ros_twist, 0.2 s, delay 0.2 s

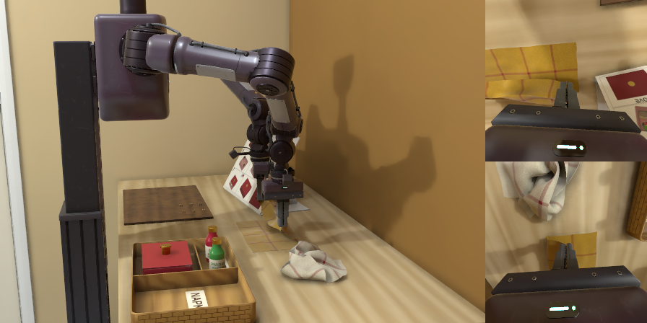R 441 -116 84, 0 0 -100, -100 4 0, 2. L 442 141 94, 0 0 -100, 20 98 0, 2. Base. Camera 5 -1583 573, 21 96 -20, 98 -22 -1

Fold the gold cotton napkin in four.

right_twist: {linear: {x: -0.052, y: 0.000, z: -0.037}, angular: {x: 0.00, y: 0.00, z: 0.00}}
right_gripper: {position: 0.003}
left_twist: {linear: {x: -0.064, y: 0.005, z: -0.045}, angular: {x: 0.00, y: 0.00, z: 0.00}}
left_gripper: {position: 0.003}
cmd_vel: {linear: {x: 0.000, y: 0.000}, angular: {z: 0.00}}
